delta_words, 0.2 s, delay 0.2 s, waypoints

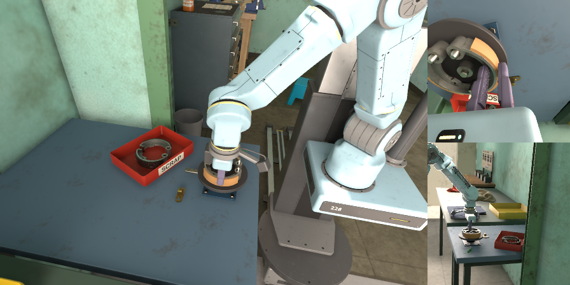R 41 424 410, -1 100 1, -16 1 -99, 15. Camera 1273, 3 61 79, 100 -6 0

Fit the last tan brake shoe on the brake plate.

R right 1 up 30 away 3 tipright 1 open 32
